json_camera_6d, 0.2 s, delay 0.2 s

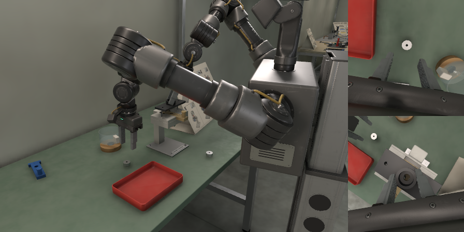R -13 -66 1095, -39 87 30, -14 -38 92, 38. L -172 101 1006, -5 91 40, -77 -29 57, 50. Camera 570, 0 -93 -38
{"right": {"position": [-0.013, -0.066, 1.095], "rotation": [-0.909, -0.318, -0.270, -0.141, -0.377, 0.916], "gripper": 0.038}, "left": {"position": [-0.172, 0.101, 1.006], "rotation": [-0.640, 0.283, -0.714, -0.767, -0.293, 0.571], "gripper": 0.050}}

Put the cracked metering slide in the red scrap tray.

{"right": {"position": [0.029, -0.114, 1.160], "rotation": [-0.909, -0.318, -0.270, -0.141, -0.376, 0.916], "gripper": 0.000}, "left": {"position": [-0.116, 0.015, 0.993], "rotation": [-0.945, 0.015, -0.327, -0.293, -0.486, 0.824], "gripper": 0.050}}
